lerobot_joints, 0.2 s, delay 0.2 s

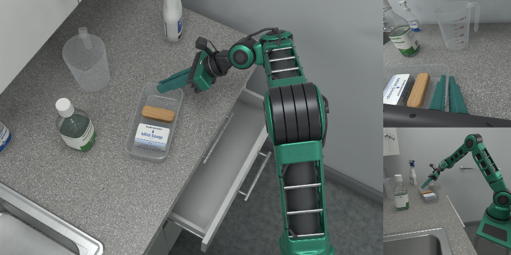R joints -6 31 -23 101 -72 17 158, 879 139 965, 22 78 -59, 84 -45 -29, 8. Camera 219 240 2054, 42 -12 -90, -27 -96 0
{"j1.pos": -6.2, "j2.pos": 31.0, "j3.pos": -22.7, "j4.pos": 101.3, "j5.pos": -71.9, "j6.pos": 17.1, "j7.pos": 158.3, "grip.pos": 6}

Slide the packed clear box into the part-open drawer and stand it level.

{"j1.pos": -1.5, "j2.pos": 28.4, "j3.pos": -16.7, "j4.pos": 100.1, "j5.pos": -70.2, "j6.pos": 20.7, "j7.pos": 160.3, "grip.pos": 4}
